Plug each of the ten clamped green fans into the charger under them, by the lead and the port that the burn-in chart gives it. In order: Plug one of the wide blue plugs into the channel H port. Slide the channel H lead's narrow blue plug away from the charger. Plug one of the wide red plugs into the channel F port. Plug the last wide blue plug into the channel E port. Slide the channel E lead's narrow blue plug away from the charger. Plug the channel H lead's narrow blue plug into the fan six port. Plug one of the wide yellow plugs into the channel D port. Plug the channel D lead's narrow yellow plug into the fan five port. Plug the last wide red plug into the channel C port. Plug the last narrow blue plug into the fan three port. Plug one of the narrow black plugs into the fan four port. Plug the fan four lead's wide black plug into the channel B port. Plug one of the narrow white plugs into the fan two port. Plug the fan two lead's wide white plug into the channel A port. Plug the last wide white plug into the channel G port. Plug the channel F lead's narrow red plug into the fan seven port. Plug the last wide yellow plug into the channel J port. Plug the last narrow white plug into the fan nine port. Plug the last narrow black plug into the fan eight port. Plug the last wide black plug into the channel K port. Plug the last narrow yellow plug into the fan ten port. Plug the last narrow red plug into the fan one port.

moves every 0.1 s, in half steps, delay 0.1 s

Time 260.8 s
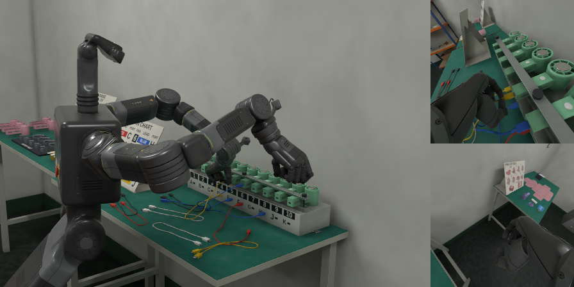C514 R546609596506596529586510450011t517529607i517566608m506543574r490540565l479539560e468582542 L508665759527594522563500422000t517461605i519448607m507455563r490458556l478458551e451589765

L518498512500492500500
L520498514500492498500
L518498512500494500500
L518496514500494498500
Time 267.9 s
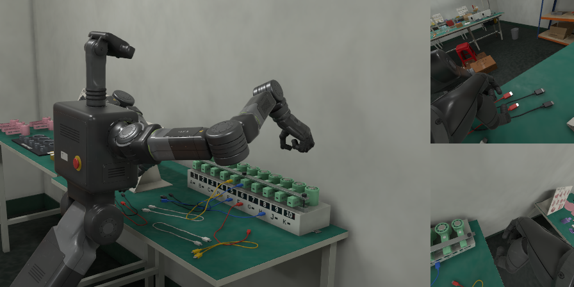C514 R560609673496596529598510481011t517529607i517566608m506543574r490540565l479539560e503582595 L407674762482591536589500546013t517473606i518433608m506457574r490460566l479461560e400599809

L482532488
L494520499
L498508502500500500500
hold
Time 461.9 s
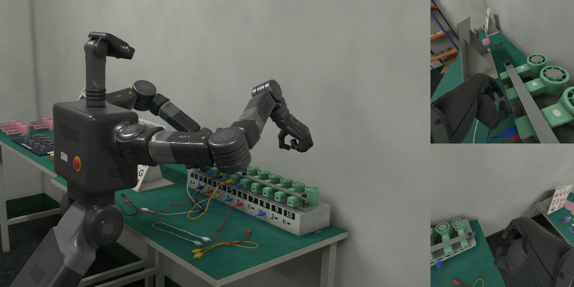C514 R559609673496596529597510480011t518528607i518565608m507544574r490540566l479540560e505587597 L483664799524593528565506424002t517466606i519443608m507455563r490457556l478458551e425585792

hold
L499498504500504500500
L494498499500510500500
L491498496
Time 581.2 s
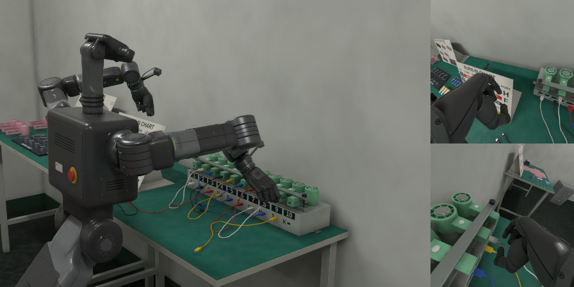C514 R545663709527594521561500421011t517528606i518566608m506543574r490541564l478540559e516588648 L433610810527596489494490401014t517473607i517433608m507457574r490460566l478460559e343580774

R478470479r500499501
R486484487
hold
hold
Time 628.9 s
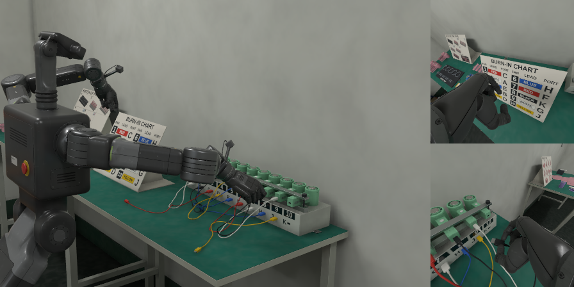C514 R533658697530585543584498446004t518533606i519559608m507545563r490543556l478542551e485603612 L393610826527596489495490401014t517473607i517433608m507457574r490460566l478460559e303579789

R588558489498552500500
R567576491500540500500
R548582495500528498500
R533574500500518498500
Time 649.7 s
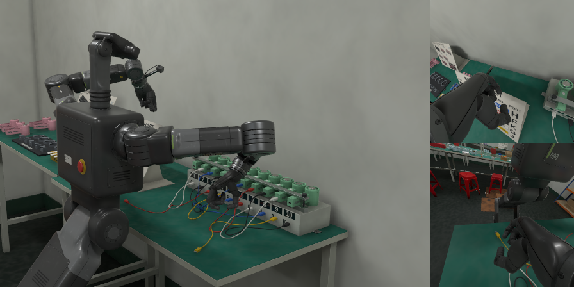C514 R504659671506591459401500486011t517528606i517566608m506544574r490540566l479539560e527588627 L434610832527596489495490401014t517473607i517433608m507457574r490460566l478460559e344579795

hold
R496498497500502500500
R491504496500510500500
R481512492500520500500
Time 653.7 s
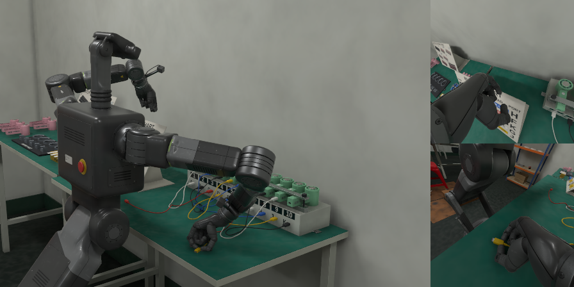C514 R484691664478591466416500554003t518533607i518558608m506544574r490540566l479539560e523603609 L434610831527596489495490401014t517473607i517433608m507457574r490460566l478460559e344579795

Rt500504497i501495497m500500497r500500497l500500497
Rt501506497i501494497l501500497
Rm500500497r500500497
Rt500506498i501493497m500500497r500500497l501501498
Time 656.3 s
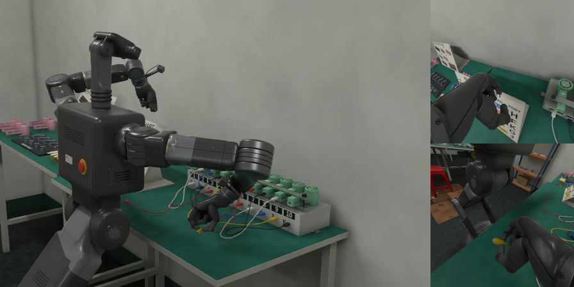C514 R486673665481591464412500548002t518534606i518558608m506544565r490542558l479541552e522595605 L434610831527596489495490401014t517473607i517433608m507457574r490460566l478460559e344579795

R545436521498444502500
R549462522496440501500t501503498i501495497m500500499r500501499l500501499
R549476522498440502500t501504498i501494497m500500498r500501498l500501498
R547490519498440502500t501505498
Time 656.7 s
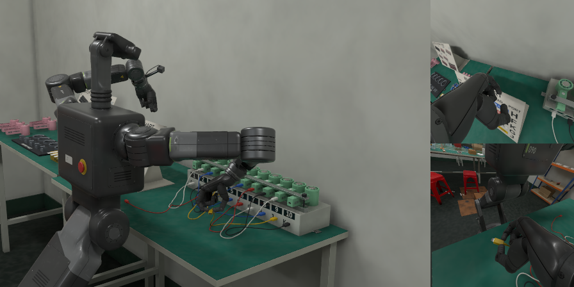C514 R495659669494591459401500514002t518534606i519557608m506544566r490542559l478541553e525589617 L434610831527596489495490401014t517473607i517433608m507457574r490460566l478460559e344580795

R547496519498440500500i501493497m500501498r500501498
R547498519498438500500t500505498i501494497
R547500519498438500500t500503499i501496498
R547500519498440500500t500504498i501495497
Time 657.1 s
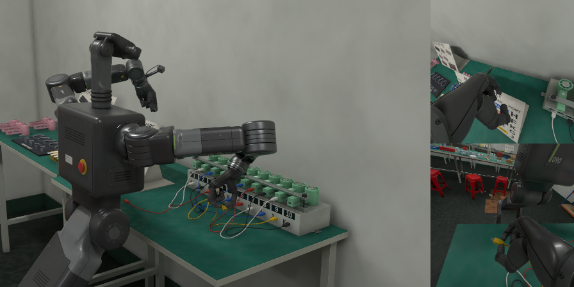C514 R505658673510591459403499474002t519534606i519557608m506545563r490543556l478541551e527588632 L434610832527596489495490401014t517473607i517433608m507457574r490460566l478460559e344579795

R549500518498440498500t500503499i501496498e495488554
R548498517498440498500t500504498i501495497
R548498517498438500500e492478549
R548502517498440500500t500505498i501494497e489470545
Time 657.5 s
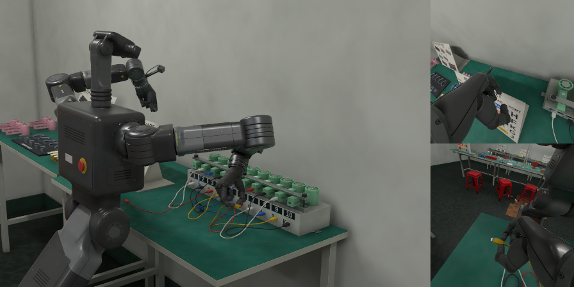C514 R515658677526590465422499438002t518534606i519557608m506545563r490543556l478541551e526586643 L434610832527596489495490401014t517473607i517433608m507457574r490460566l478460559e344578795

R549498518498440498500t500504498
R549494518500438498500i500495497
R548502516500438500500
R548500516500440500500t500505498i500494497
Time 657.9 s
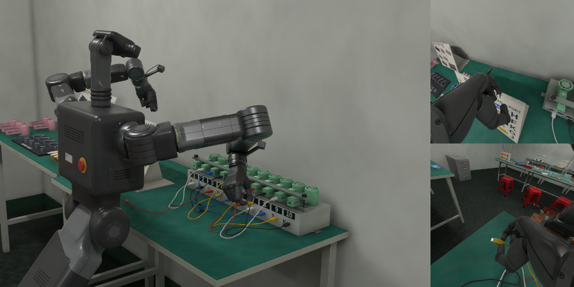C514 R525658682538590478453498412002t518534606i519557608m506545563r490543556l478541551e525582650 L434610832527596489495490401014t517473607i517433608m507457574r490460566l478460559e344579795

R548498517498440498500t500504498
R548498517498440498500t500505498i501494497
R549498518500440498500t500506497i501493496
R550498516500440498500
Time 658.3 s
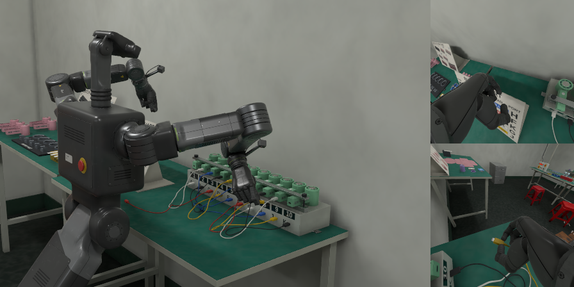C514 R535658686544589494492497400002t518534606i518557608m506545563r490543556l478541551e524580650 L434610832527596489495490401014t517473607i517433608m507457574r490460566l478460559e344579795

R550500516500440498500
R550500516500440498500
R550504516500440498500e505496456
R548514516500446498500e510522451
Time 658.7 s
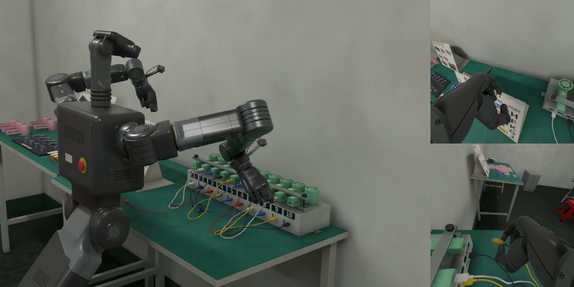C514 R545658691544589512532497405002t518534606i518557608m506545563r490543556l478541551e525577645 L434610832527596489495490401014t517473607i517433608m507457574r490460566l478460559e344579795

R546526517502454498500e511538453
R537528518502472498500e511536476
R529526516e504530499
R520516514t500505498i501494497e503520505
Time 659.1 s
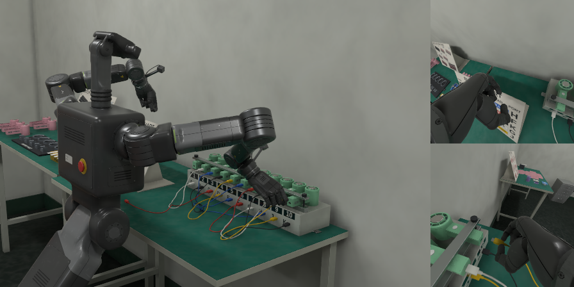C514 R553662695539589525559497420002t518534606i518557608m506545563r490543556l478541551e526582638 L434610831527596489495490401014t517473607i517433608m507457574r490460566l478460559e344580795

R515510509t500502499i501496498e503520507
R507506504i501497498m500499501r500500501 Le500498500
Rm500499502r500499501l501500501e500504498
Rr500499502
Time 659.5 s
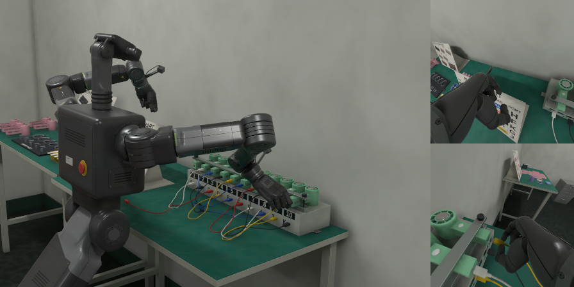C514 R556665697539589525560497420002t518534606i519557608m506545563r490543556l478541551e527585639 L434610832527596489495490401014t517473607i517433608m507457574r490460566l478460559e344579795

Rm500500502l501499501
hold
L500496498
hold
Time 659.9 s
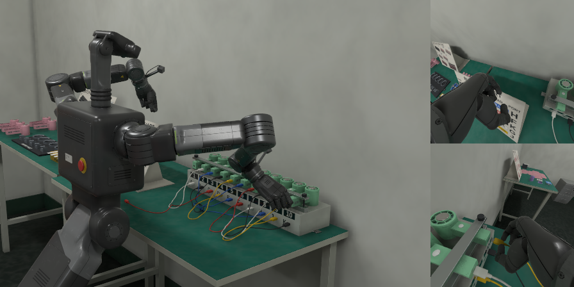C514 R556665697539589525560497420002t518534606i519557608m506545566r490542558l479541553e527586639 L434610832527596489495490401014t517473607i517433608m507457574r490460566l478460559e344579795

hold
R502500500500498502500
R504500503497498506500
R505500505
R506498503
R506498501
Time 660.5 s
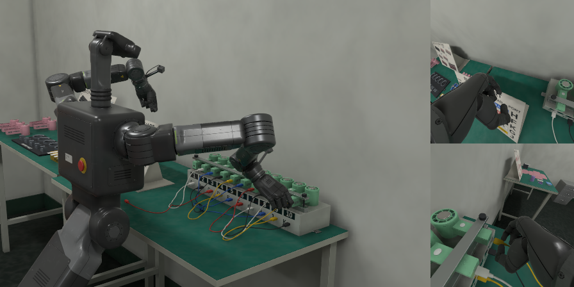C514 R557665698537590524560497420002t518534606i519557608m506545566r490542558l479540553e527586640 L434610832527596489495490401014t517473607i517433608m507457574r490460566l478460559e344579795

R504498501
hold
Ri500496498l500500501
Rt501502499i500495498
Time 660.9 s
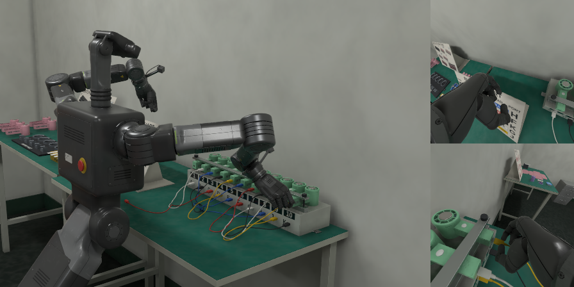C514 R558665699537590524560497420002t518534606i519557608m506545566r490542558l479540553e527586640 L434610832527596489495490401014t517473607i517433608m507457574r490460566l478460559e344579795

Rt501503498i501495497m500500499r499500499l500501499
Rt501502499i501495498m500500498
Rt501506498i501493496m500500499
Rt501510495i502489493
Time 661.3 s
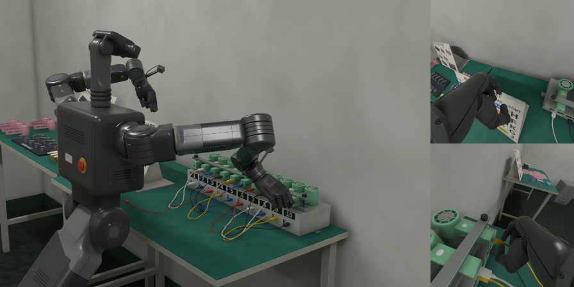C514 R558665699537590524560497420002t518534606i519557608m506545565r490542558l478541552e527586640 L434610832527596489495490401014t517473607i517433608m507457574r490460566l478460559e344579795

R502498498t502513493i503486491r500501499
R504498501t502514493m500500499
Rt502515492i503485490l500500499
R506500503500502500500
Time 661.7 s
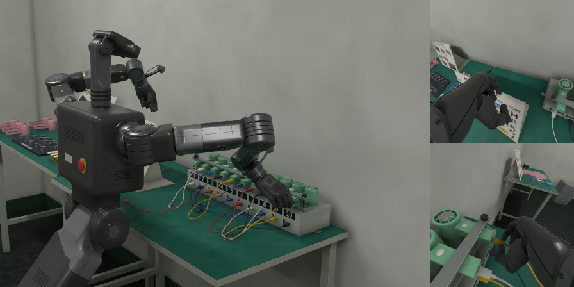C514 R558665699537590524560497420002t518534606i519557608m506545564r490543557l478541552e527586640 L434610832527596489495490401014t517473607i517433608m507457574r490460566l478460559e344579795

R507498504500504500500r500500499
R509498506500504500500
hold
hold
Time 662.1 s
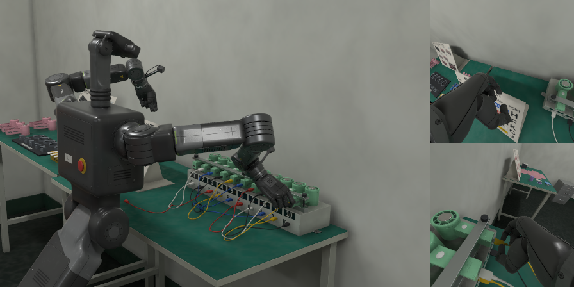C514 R558665699537590523559497419001t517534606i520557608m506545563r490543556l478541551e527586641 L434610831527596489495490401014t517473607i517433608m507457574r490460566l478460559e344579795

hold
hold
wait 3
R505498505500502500500t505517491i503482488
Rt506521488i504479485
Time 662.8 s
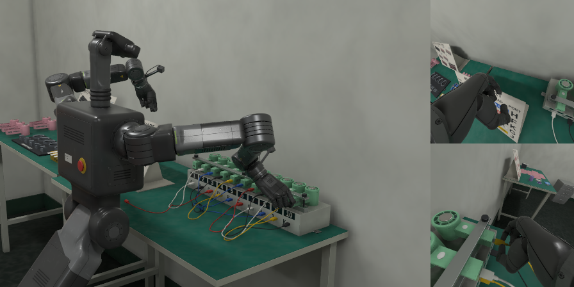C514 R558665699537590523559497419001t516535606i520557608m506545563r490543556l478541551e526586641 L434610831527596489495490401014t517473607i517433608m507457574r490460566l478460559e344579795

hold
Rt506522487
R509500504500502500500m500501499
R511500506500506500500
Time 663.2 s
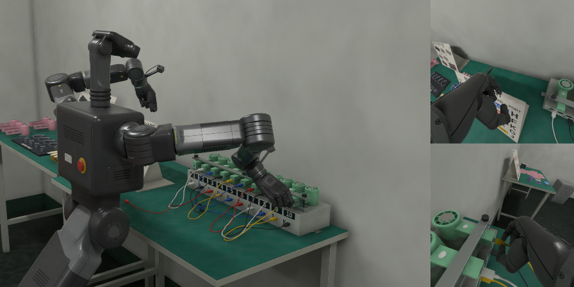C514 R558665699537590523558497419001t516534606i518557608m506545563r490543556l478541551e526586642 L434610831527596489495490401014t517473607i517433608m507457574r490460566l478460559e344579795

R513498507
R515498509500506500500
R517496509502506500500
R517496509502508498500
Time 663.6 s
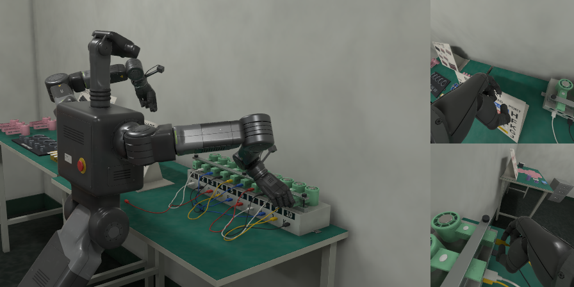C514 R559665700538590521555497416002t516535606i518558608m506546562r490543556l478541551e526587643 L434610831527596489495490401014t517473607i517433608m507457574r490460566l478460559e344579795

R513496509500512498500
R511498508500514500500
R509500506500500500500
R510500500500482500500
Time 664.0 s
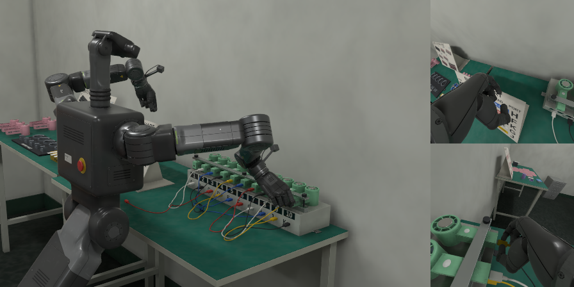C514 R560665701539590519549497413002t516535606i518558608m506546562r490543556l478541551e526588646 L434610831527596489495490401014t517473607i517433608m507457574r490460566l478460559e344579795

R511498498500480500500
hold
hold
hold
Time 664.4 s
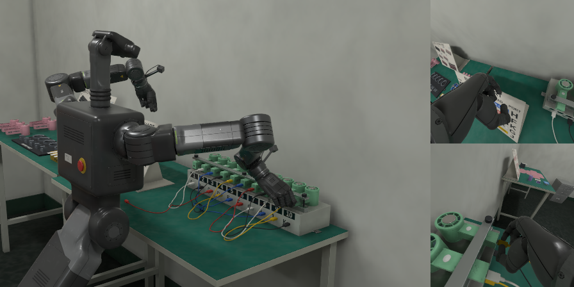C514 R560665701537590522557497418002t517534606i518557608m506546562r490543556l478541551e526587643 L434610831527596489495490401014t517473607i517433608m507457574r490460566l478460559e344579795

R502498498t505517491i504483489
R497498495t502506498i501494497
Rt500499500i500501500
R497500493500498502500t499499500
R492500490499496506500t499498500i500503500
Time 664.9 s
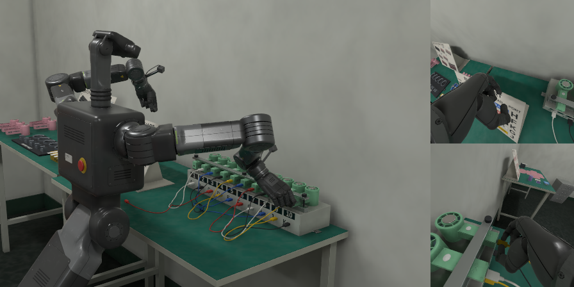C514 R560665701537590522557497418002t517534607i518557608m506546562r490543556l478541551e526587643 L434610832527596489495490401014t517473607i517433608m507457574r490460566l478460559e344579795

R484498487498494510500t500497500i500503500
R481498484495494513500t500494500i499507500m500499502r500499501l500499501
R480496486495492513500t500496500i499506499m500498506r500497503l501498503
R488498489496494509500m500498507r500498506l501498505
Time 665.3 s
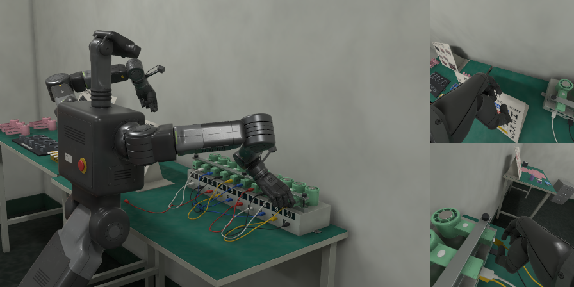C514 R557665699532592522560499420008t517530607i518562609m506545563r490543556l478541551e527586640 L434610832527596489495490401014t517473607i517433608m507457574r490460566l478460559e344579795

R495498495t501501500m500499507r500499504
Rt501501500m500500506r500500503
Rr500500502l500500502
Rr500500502
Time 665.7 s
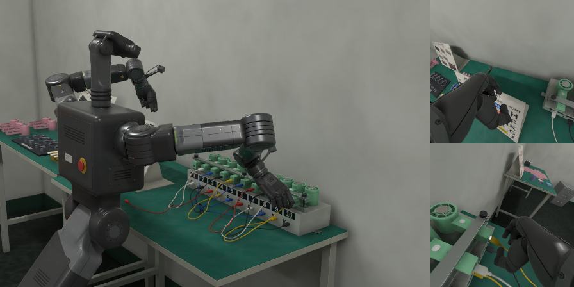C514 R556665698527594521562500421011t517528607i517566608m506543571r490540561l478539556e527585639 L434610832527596489495490401014t517473607i517433608m507457574r490460566l478460559e344579795

R498498498m500500501r500500502
Rm500500501r500500502l501500502
Ri500499500r500500502
Rr500500502
Rl500500501
Rr500500501
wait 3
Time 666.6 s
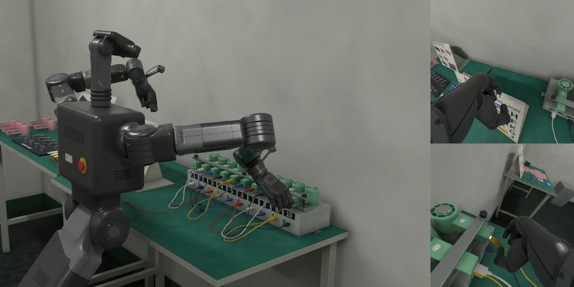C514 R556665698527594521562500421010t517529607i517565608m506543574r490540566l478539559e527585639 L434610832527596489495490401014t517473607i517433608m507457574r490460566l478460559e344579795

hold
R501498496
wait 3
R502510498
R504520501502502502500
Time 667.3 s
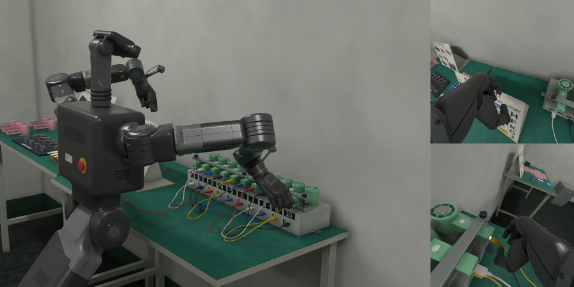C514 R556665698527594521562500421010t517529607i517565608m506543574r490540566l478539559e527585638 L434610832527596489495490401014t517473607i517433608m507457574r490460566l478460559e344579795

R502518500
hold
R500500498
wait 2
Rt500505500i501495500
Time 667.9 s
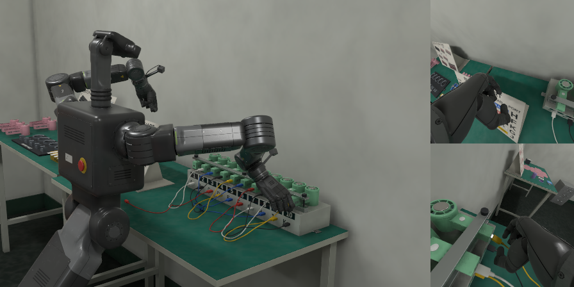C514 R556668698526594521561501421010t517529607i517565608m506543574r490540566l478539559e527587639 L434610832527596489495490401014t517473607i517433608m507457574r490460566l478460559e344579795

hold
Ri501495500
Ri500495500
Rt500501500i500495500
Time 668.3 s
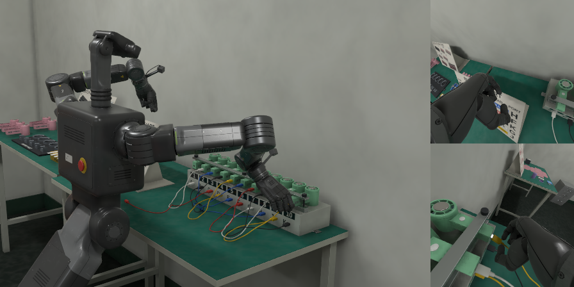C514 R556668698526594521561501421003t517533607i518560608m506543574r490540566l478539559e527587639 L434610832527596489495490401014t517473607i517433608m507457574r490460566l478460559e344579795

Rt500502500i500495500
Rt500503500i501495500
Rt500500499i500499499
Rt501502498i501497498m500500498r500500499l500500499
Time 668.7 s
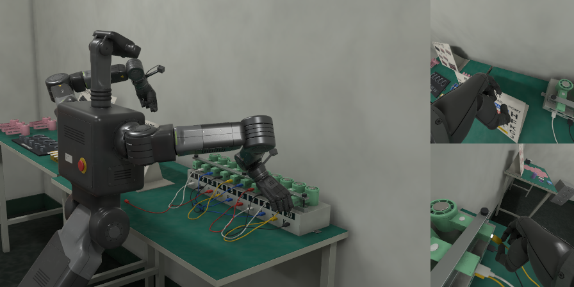C514 R556668698526594521561501421000t517535607i519556609m506543574r490540566l478539559e527587639 L434610832527596489495490401014t517473607i517433608m507457574r490460566l478460559e344579795

Rt501503497i501497497m500500497r500500497l501500497
Rt501504498i501496498m500500497
Rm500500497r500500497
Rm500500497r500500497l501501497
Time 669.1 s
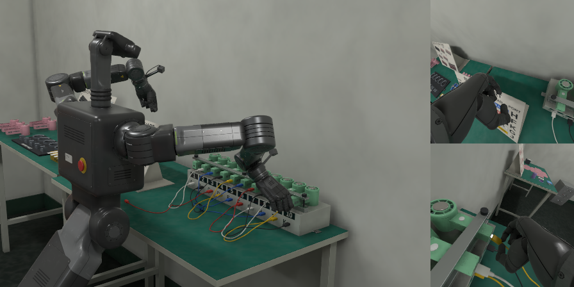C514 R556668698527594521561501421000t517535605i519555607m506543571r490540563l479539557e527587639 L434610832527596489495490401014t517473607i517433608m507457574r490460566l478460559e344579795

Ri500496498m500500497
Rt501504499m500500497r500500497
R500496498t501505498i501494497m500500497r500501497l500500498
R499486496498500500500t501509496i502491495m500500497
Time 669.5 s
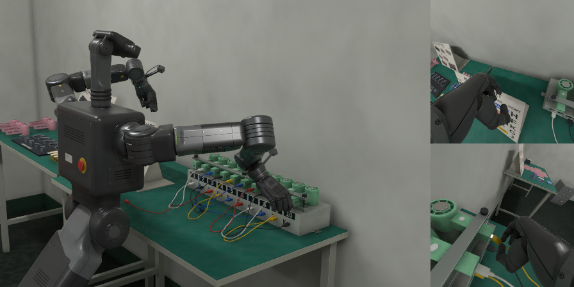C514 R556668698527594521561501421000t517536606i519555607m507543567r490540560l479540554e527587639 L434610832527596489495490401014t517473607i517433608m507457574r490460566l478460559e344579795

R497476493t502513493i503487492r500501498l500501498
R499478496t502515491i503485490m500501498r500501498
Rt503517490i503482487m500501498l500501499
R504496503500502498500t504518489i505480485
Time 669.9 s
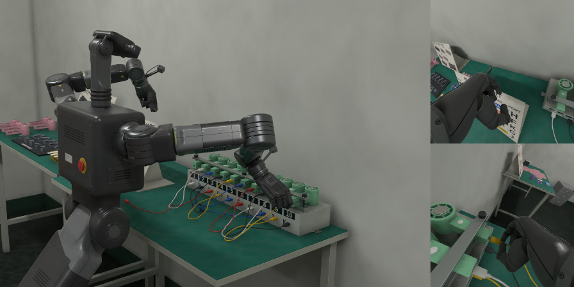C514 R556665697527594520561500421000t517538604i519555608m507544564r490542557l479541552e527586638 L434610831527596489495490401014t517473607i517433608m507457574r490460566l478460559e344579795

R505496505500504498500t504519488i505479483m500501499r499501499l500501499
R509496508500506500500t504518489i505479484
R510496510502506500500
R512496513502508500500r500501499
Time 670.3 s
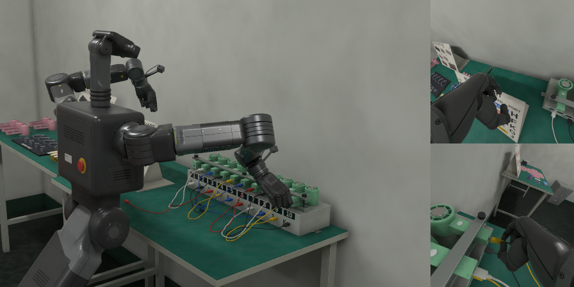C514 R556665697528594519558499419000t516541602i519553608m507545563r490542556l478542551e527586639 L434610831527596489495490401014t517473607i517433608m507457574r490460566l478460559e344579795

R513496515502508498500
R515496515500506500500
R510500510498506502500t504515492i504484489
R504500503t504514492i503487490m500500499r500501499l500500499
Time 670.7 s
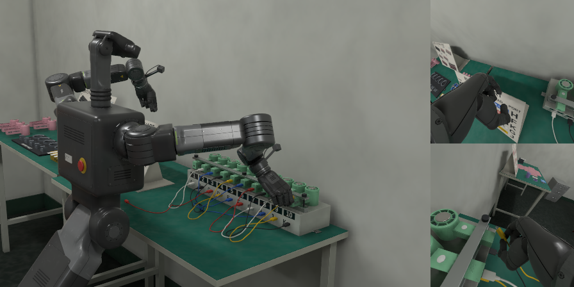C514 R559665700529594519555500416000t516543604i520548606m507545563r490543556l478542551e526586642 L434610832527596489495490401014t517473607i517433608m507457574r490460566l478460559e344579795

R498502498i503487491
Rt504513492
Rt503509495i502490493
Rt502500501i500502500m500499503r500498503l501499503
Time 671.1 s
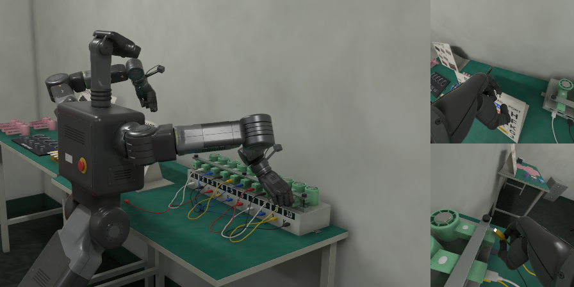C514 R559665700529594518553500415000t516543605i520548607m507545562r490544555l478542550e526587643 L434610832527596489495490401014t517473607i517433608m507457574r490460566l478460559e344579795

Rm500499506r500497506l501498505
Rt503508496i501494495m500499506
Rt504516489i503484487m500500502r500500501l500500501
Rt504518488i503482486m500500498r500501498l500501498
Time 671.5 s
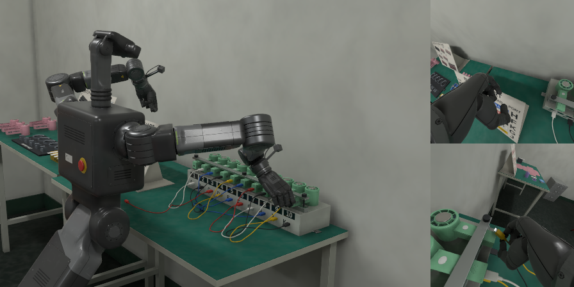C514 R559665700529594518553500415000t516542606i520552609m507544568r490541561l479540555e526587643 L434610832527596489495490401014t517473607i517433608m507457574r490460566l478460559e344579795

Rt505519487i503482486
Rt505517488i502484487
R499498496t504508495i501493493m500500502r500499502l501500502
R497498495t502492499i499508499m500500506r500500504l500500503
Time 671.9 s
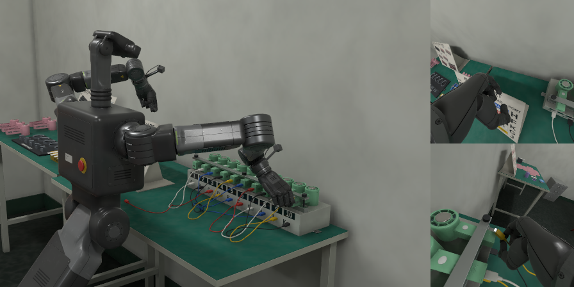C514 R559665700529594518553500415000t515543606i520551608m507544565r490542558l478541552e526587643 L434610832527596489495490401014t517473607i517433608m507457574r490460566l478460559e344579795

Rt501485502i498516500m500499508r500499504l500499503
R497498495500498500500t501484503m500500506l501498504
R493498493500492500500t500490502i498509501r500500502l501498503
R490498490500488500500t501497499r500500502l501499503
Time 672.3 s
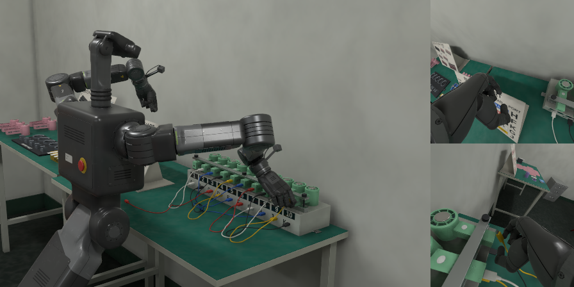C514 R558665699529594518554500416010t517529607i519565608m507543573r490541563l479539557e526587643 L434610832527596489495490401014t517473607i517433608m507457574r490460566l478460559e344579795

R488498489500486500500r500500502l500500502
R488498489500488500500r500500502
hold
Rt500501500i500499500r500499501
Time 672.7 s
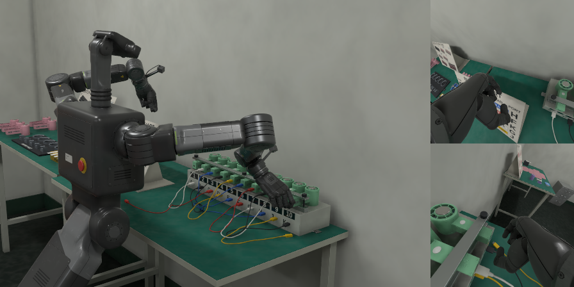C514 R556665698527594520561500421012t518528606i518566608m507544574r490541565l479539559e527586639 L434610832527596489495490401014t517473607i517433608m507457574r490460566l478460559e344579795

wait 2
R496486491t500501500i500498500
R487476481i500498499
R470474464502504500500t500507498i501493497m500500498r500501498l500501498
R455484448502508500500t500501500i500498500m499500500r500501500l500501500e499486465 Le500500498
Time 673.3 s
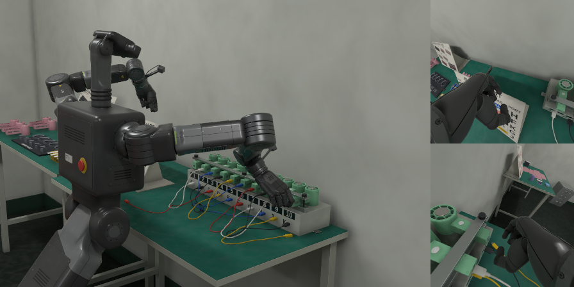C514 R555663697527594521561500421010t518529606i518564608m507544574r490540566l479539559e527584637 L435610832527596489495490401014t517473607i517433608m507457574r490460566l478460559e344579795

R450508445502512500500t501507498i501494498m500500499r500500499l500500499
R452536452500514500500t500498501i499503502m500500502r500500501l500500501
R465556471500512500500
R478566488500508500500r500500501
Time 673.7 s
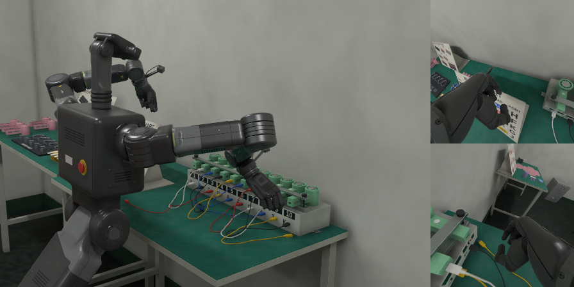C514 R546664687528594520556501417002t518534605i519559606m506544573r490540565l478539559e527584631 L434610831527596489495490401014t517473607i517433608m507457574r490460566l478460559e344579795

R486568499500506500500
R489566502500506500500
R491554502
R494540501500502500500
